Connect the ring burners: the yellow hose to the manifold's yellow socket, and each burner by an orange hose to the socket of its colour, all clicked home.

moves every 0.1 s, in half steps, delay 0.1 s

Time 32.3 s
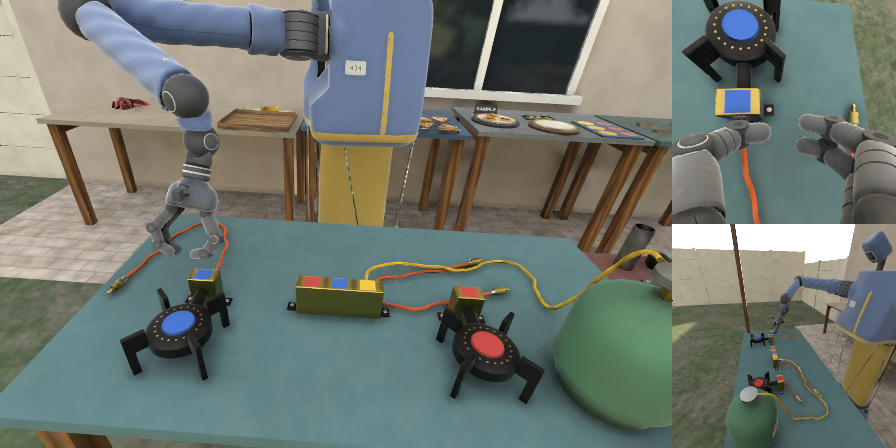C531 R417619407483585451402490517030t500473659i515526660m485526660e347504505

R403498506503510503500
R411500500529508491500
R430500499547506482500
R439502497558506475500
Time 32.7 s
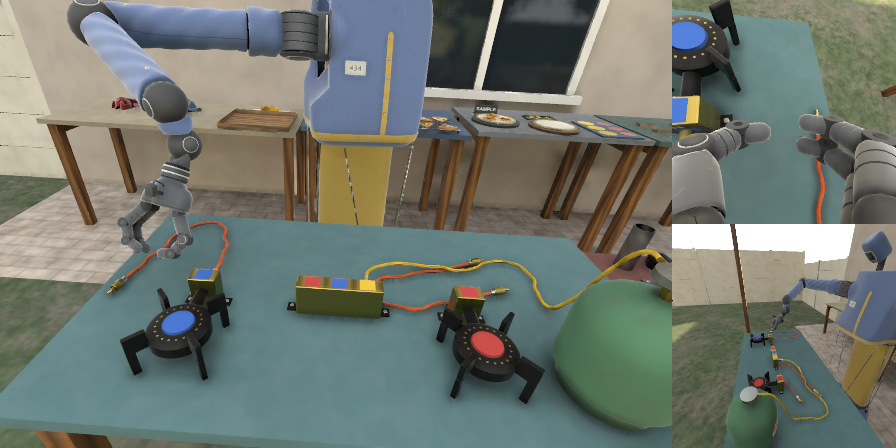C531 R396619408478586453403488523030t500473659i515526660m485526660e341507518

R439506495563506472500
R439516497555506474500
R444534500540506480500
R459544502524504488500
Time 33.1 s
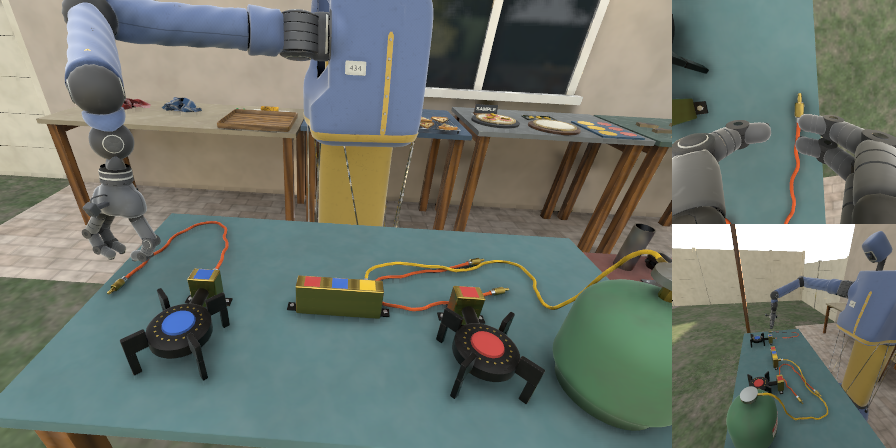C531 R384622407494599489403497523030t500473659i515526660m485526660e345505510

R482540502509502496500
R499528502
R502510501
hold
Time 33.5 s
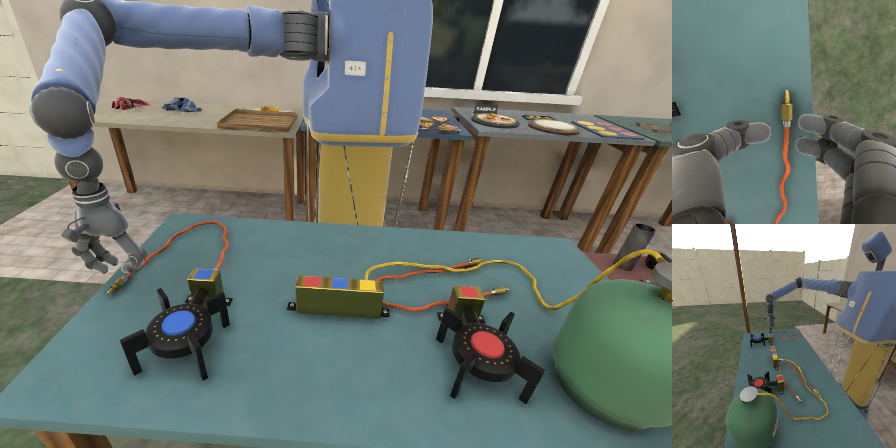C531 R378632408500600499403500525030t500473659i515526660m485526660e347507504

hold
R498516500502500500500e508502483
R494534500502498500500
R494538500
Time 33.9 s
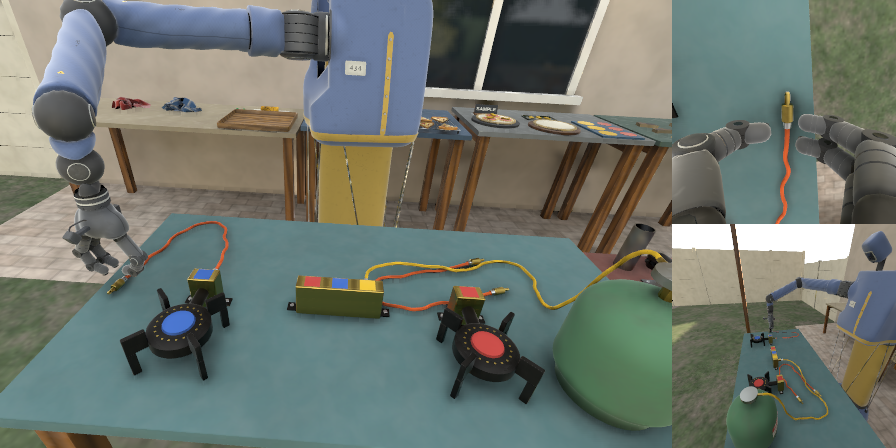C531 R378634408500600500403500525030t500473659i515526660m485526660e348507503

R499534502t500504500i500496500m500496500
R500522502t500505500i500495500m500495500
R502510501i500495500m500495500
Rt500503500i500495500m500495500
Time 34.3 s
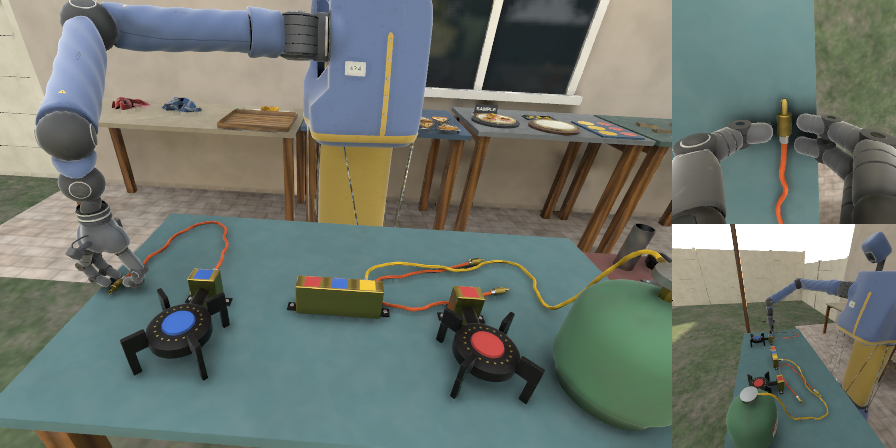C531 R377642407500600501403500524023t500477659i515522660m485522660e349510501

Rt500503500i500495500m500495500
R503496503i500495500m500495500
Rt500504500i500495500m500495500
Rt500504500i500499500m500495500
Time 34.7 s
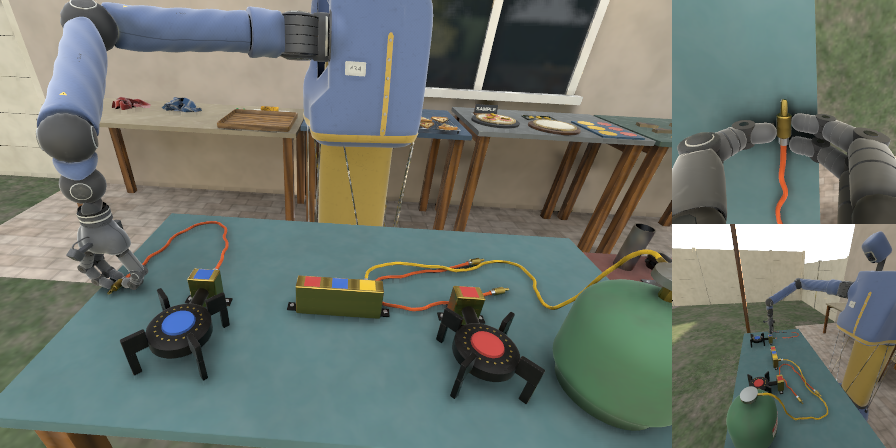C531 R377642407500600500403500524014t500480659i515517660m485516660e348510501

Rt500500499m500499500
Rt500508494i500493496m500494496
Rt500516489i500485492m500487492
R500494502t500521486i500481489m500482489
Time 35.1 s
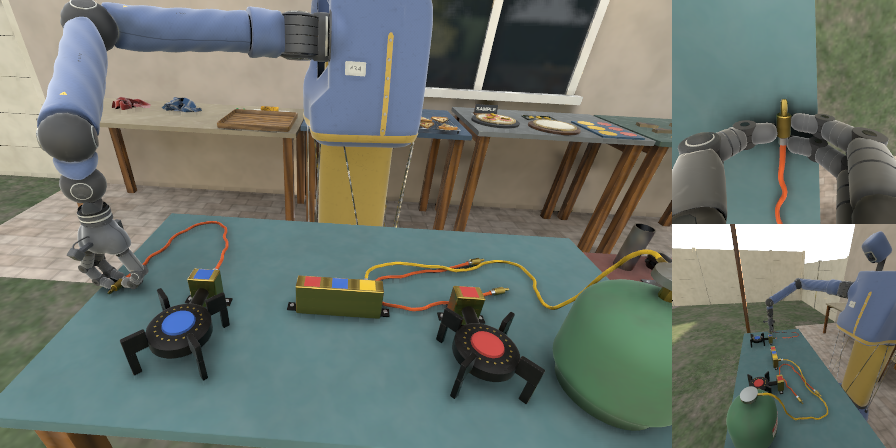C531 R377642407500600500403500524011t500482658i515516660m485514660e348510501

R502472501t500521487i500481490m500482490
R507446502498500500500m500482490
R522420507493498504500t500521487i500481490
R542408512484498508500e482480542
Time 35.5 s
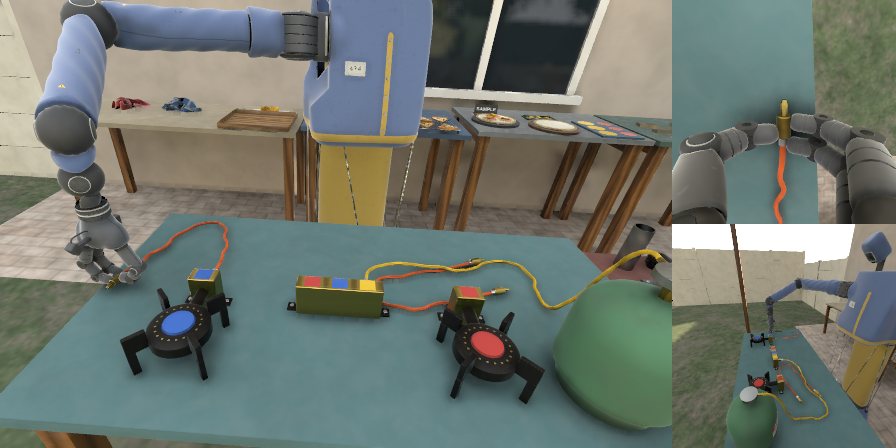C531 R378635407500600499403500524009t500483657i515515660m485514659e346507506

R574420516470498514500e478488551
R598444523457498519500e480498550
R609470524452496520500
R609486524449496519500
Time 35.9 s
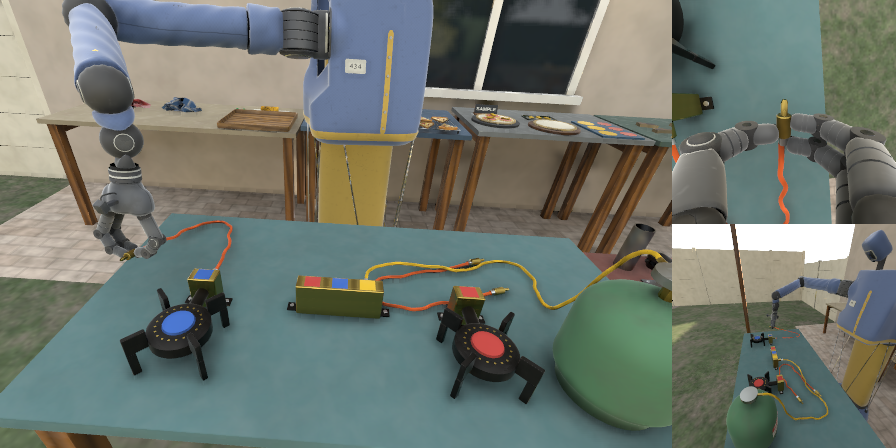C531 R395620410488596473403494523009t500483657i515515660m485514660e343506515

R611494524449496517500
R619500524448494513500e509522477
R626502524456492507500e518522456
R627500522471492499500e528518437
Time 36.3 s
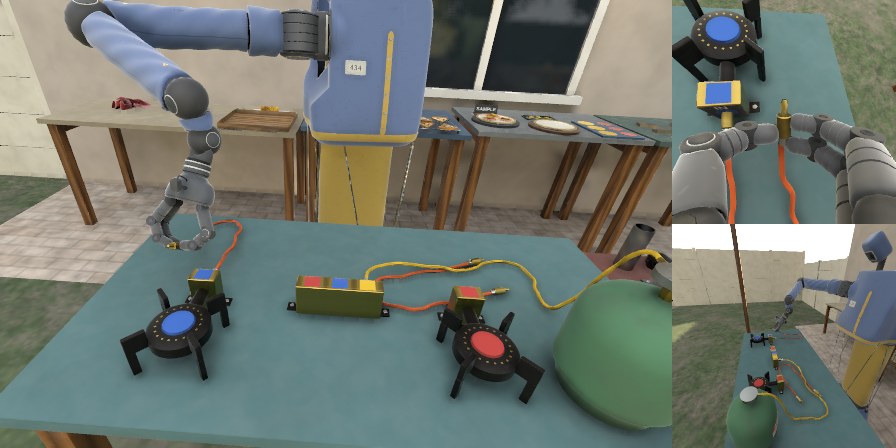C531 R416619413479579443403491523009t500483657i515515660m485514660e344509511

R628498515484492492500e535514425
R627498512493492487500e542508421
R625498506502490485500e548500422
R625496504514488480500e549486426
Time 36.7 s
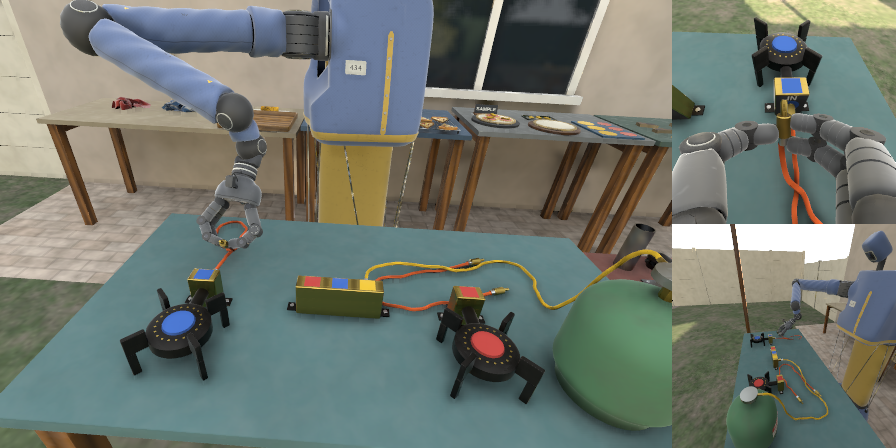C531 R446619416487571431402499517009t500483657i515515660m485514660e357510487

R621496498528488479500e541498440
R616492494542490477500e534502454
R611490489551490475500e531514461
R612496486558488475500e535544460
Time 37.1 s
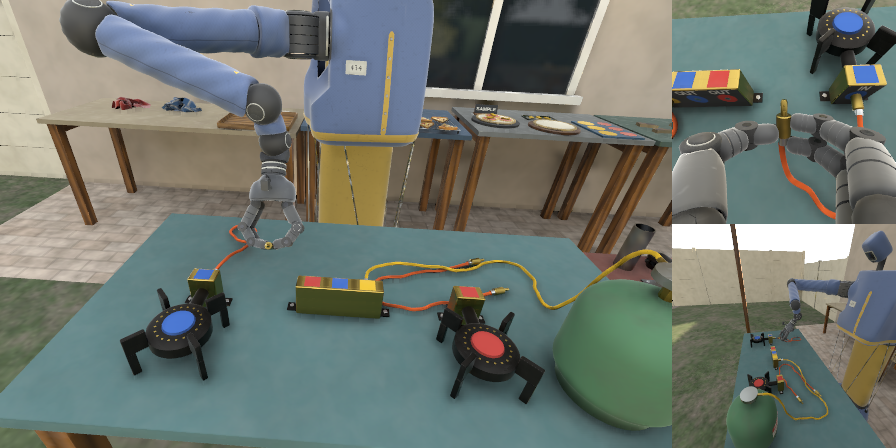C531 R470619416503583444401511511009t500483657i515515660m485514660e365509475

R610500485560488477500e549556449
R615502481557490480500
R614516486548492486500
R596530488531494490500
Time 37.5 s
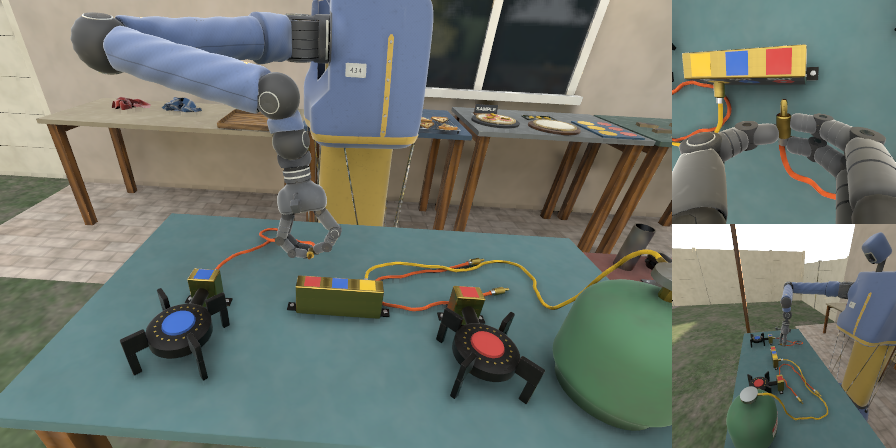C531 R498621413522597489403523510009t500483657i515515660m485514660e384518457

R569548495515498494500
R533548500505500497500
R509536502501500498500
R500520502
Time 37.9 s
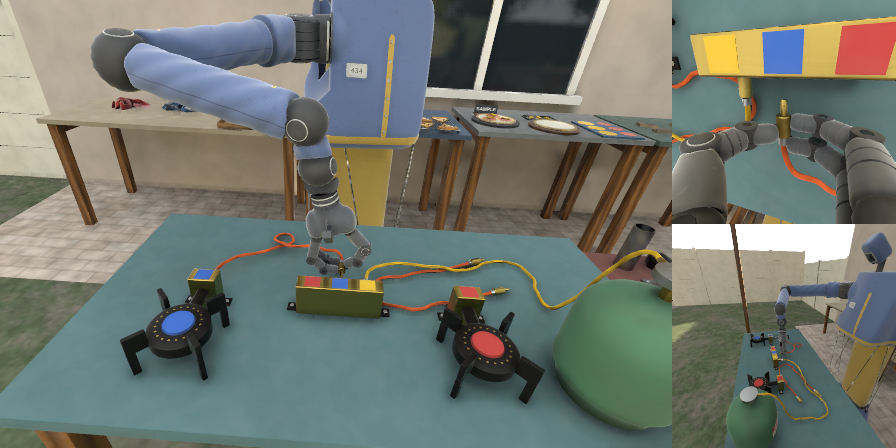C531 R510631412525597500404525511009t500483657i515515660m485514660e391525451

hold
hold
R502498500
R500500492
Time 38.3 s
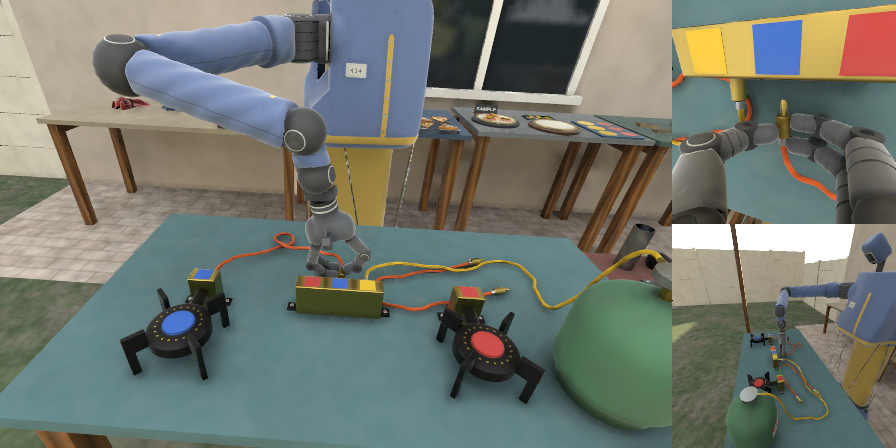C531 R510632412526597500404526511009t500483657i515515660m485514660e392526451

R498500482
R497500480
R500498482e502496500
R500496485e502496500
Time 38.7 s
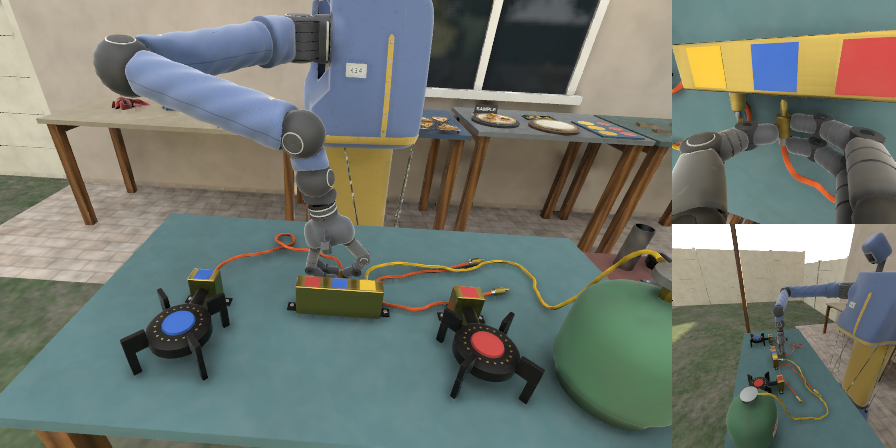C531 R510633408526597500404526511009t500483657i515515660m485514660e392526451

R501496487e505498497
R501500489
R501496487
R500496485
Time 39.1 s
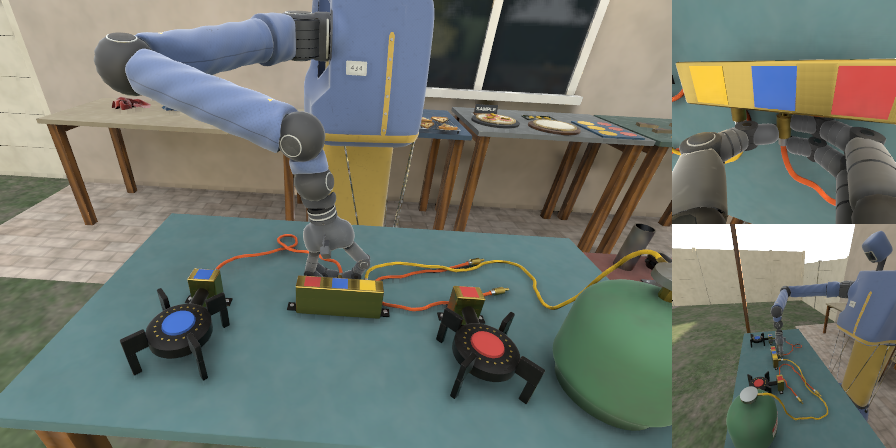C531 R509633405526597500404525511009t500483657i515515660m485514660e393525450

R501496479
R501496479
R500496477
R500496477
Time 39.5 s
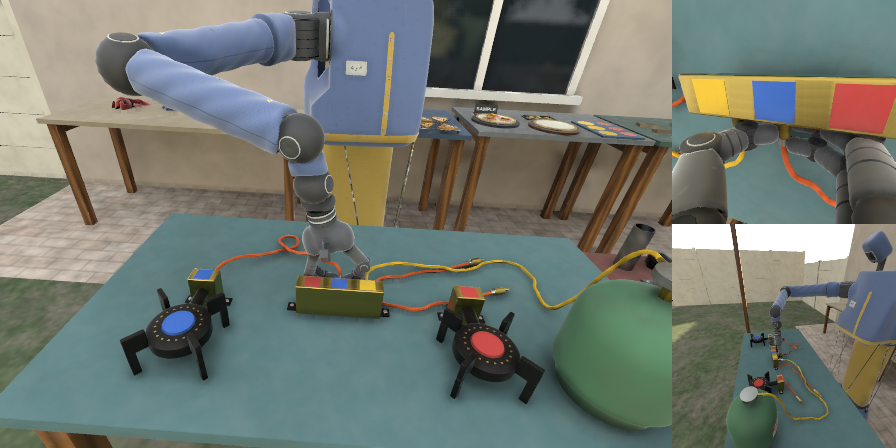C531 R509633402526597500404525511009t500483657i515515660m485514660e394525449

R501496479
R500496485
R500496494
R502496500
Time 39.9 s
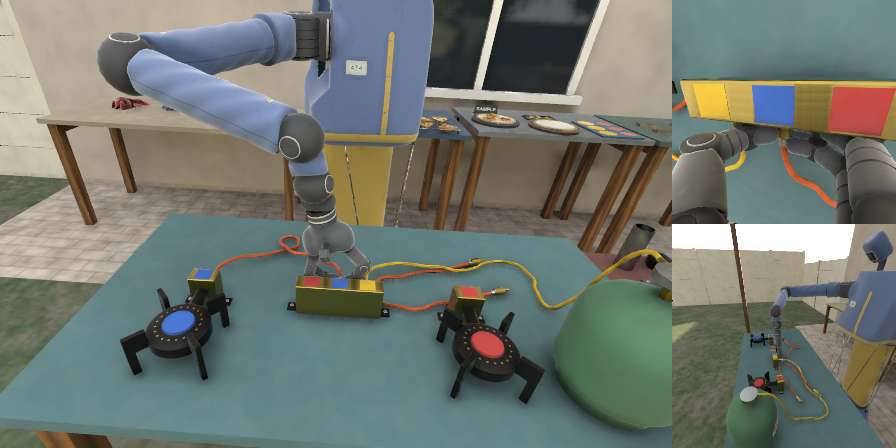C531 R509633402526597499404525513009t500483657i515515660m485514660e394525449

R501494504
R501494506
hold
hold
